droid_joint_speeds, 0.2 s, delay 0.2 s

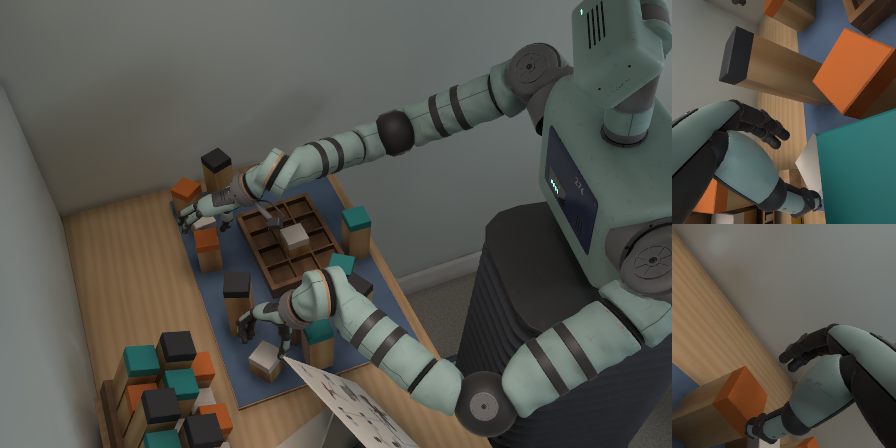R joints 58 27 -26 71 27 -71 47, 725 -202 125, 32 -20 -92, 95 9 31, 61, tips 13 2 105, 18 76 105, 3 76 105. L joints 64 27 -45 79 54 -78 28, 641 61 92, 23 25 -94, -74 67 0, 57, tips 13 -5 104, 18 -75 105, 3 -75 105. Torso joints 213. Base. Camera 641 716 1144, -12 -65 -75, -98 18 1

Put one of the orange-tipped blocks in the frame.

[-0.02, -0.01, -0.02, -0.04, -0.04, 0.07, 0.00, 0.23, 0.000, 0.000, 0.000, 0.000, 0.000, 0.000, 0.000, 0.000, 0.000, 0.00, 0.00, 0.00, 0.00, 0.00, 0.00, 0.00, 0.29, 0.000, 0.000, 0.000, 0.000, 0.000, 0.000, 0.000, 0.000, 0.000, 0.000, 0.000, 0.000, 0.00]
